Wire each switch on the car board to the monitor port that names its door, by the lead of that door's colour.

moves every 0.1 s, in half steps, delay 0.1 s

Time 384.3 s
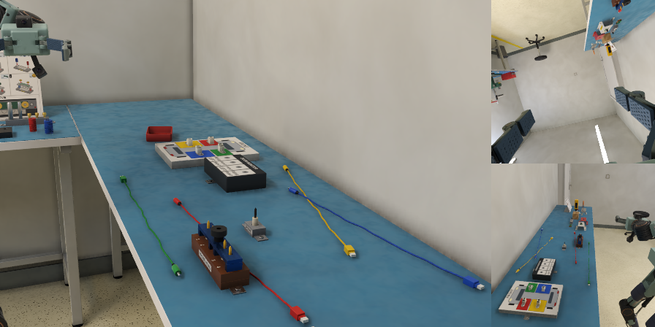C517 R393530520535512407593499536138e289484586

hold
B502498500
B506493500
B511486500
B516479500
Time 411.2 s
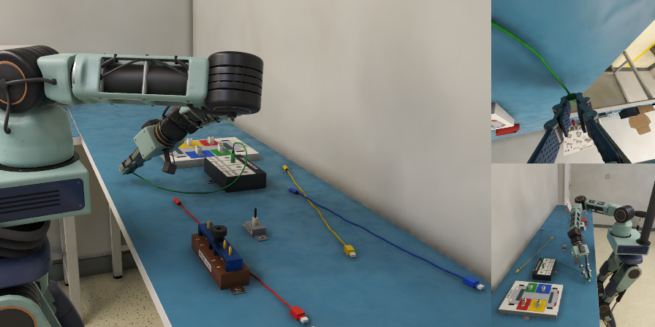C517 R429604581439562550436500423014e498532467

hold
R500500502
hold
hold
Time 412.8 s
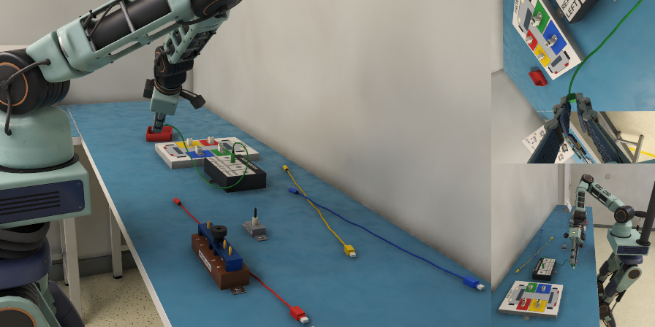C517 R446579597477568570502572430013e488492474

R549484544527470447500
R551490546525466447500
R551496546521462446500
R553498547520460448500
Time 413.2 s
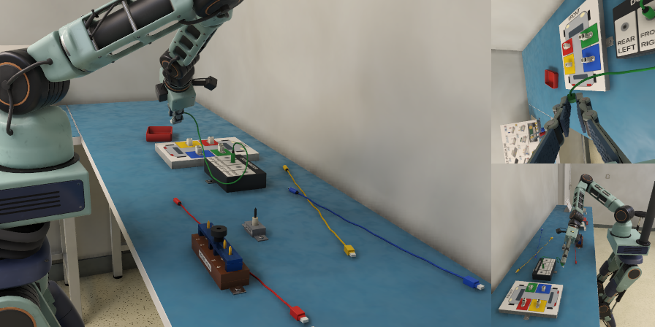C517 R457576606486561578546574450013e489494476

R553502547516458450500
R551508546512454451500
R547510546508454453500
R547512546504452454500
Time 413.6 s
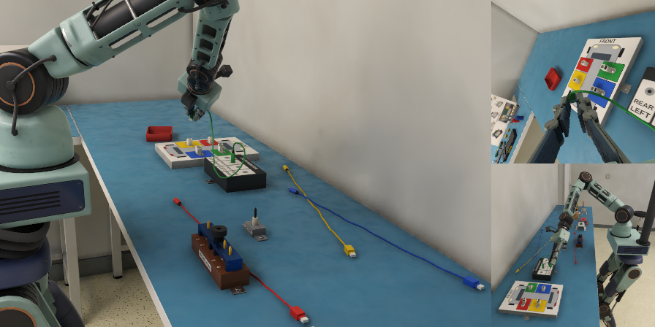C517 R468576617482557580583553481013e486488487

R545518544497452455500
R541522543495454457500
R537528543491456459500
R535536543487458460500
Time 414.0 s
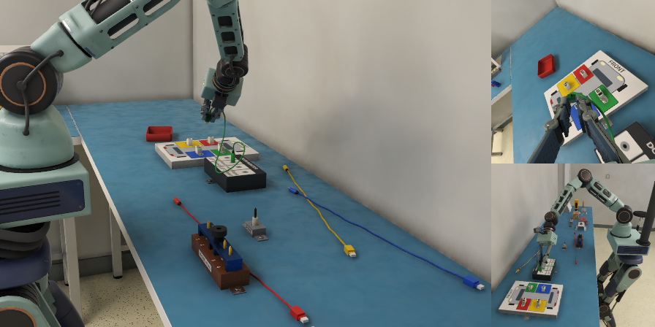C517 R478580628473566570596518520013e478485512

R531542540488468468500
R528546532489480476500
R522546521493492487500
R512536514
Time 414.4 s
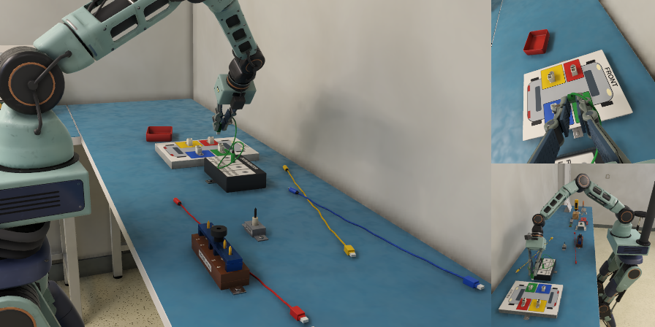C517 R485590636474578557591501540013e474492527

R505520505500504500500
hold
hold
hold
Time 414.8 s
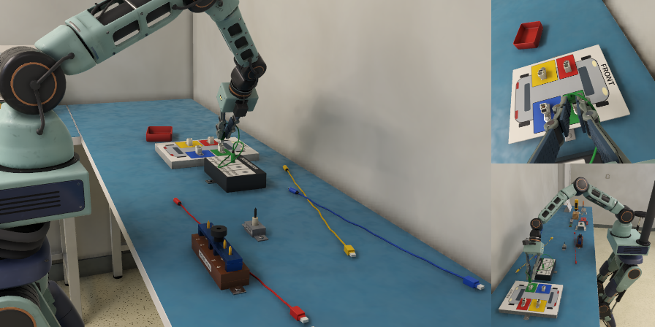C517 R486594637475578557592501539013e475493528

R500506500
R498510500502498500500
R500512500
R500510500
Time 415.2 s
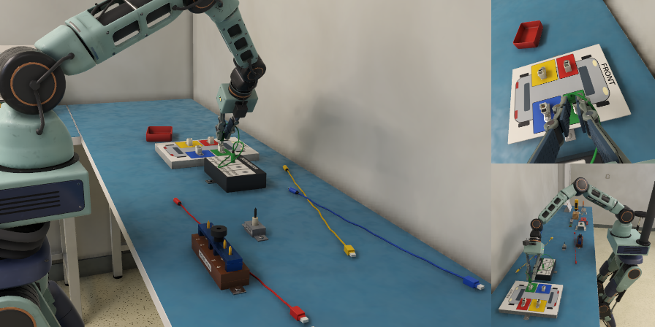C517 R486595637475578558592500539013e476494528

R500510502
R500510500
R500514500
R500522500
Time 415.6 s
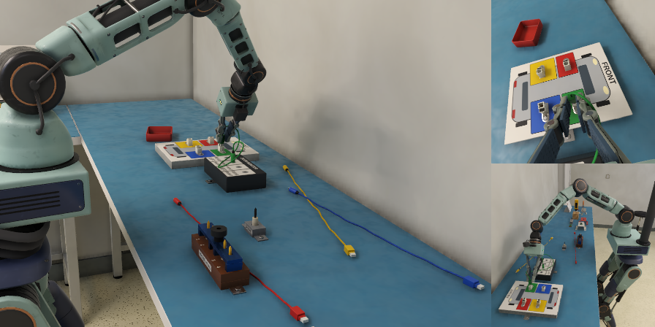C517 R486597637475577558592500540013e477496528

R500526500
R500532500
R500532502
hold
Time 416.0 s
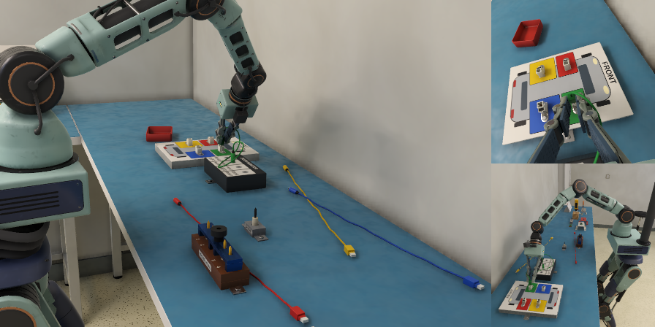C517 R486598637474577559592500540013e478497528

hold
R500524502
R500526502
R500528502
R500524502e493502511
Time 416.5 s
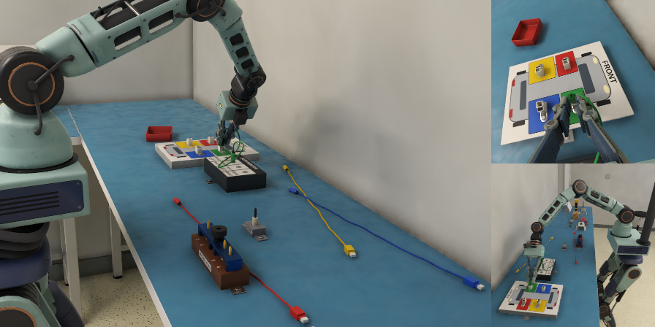C517 R486599637474576559592500540013e478498528

R500512502
R500500502
R500496502
hold
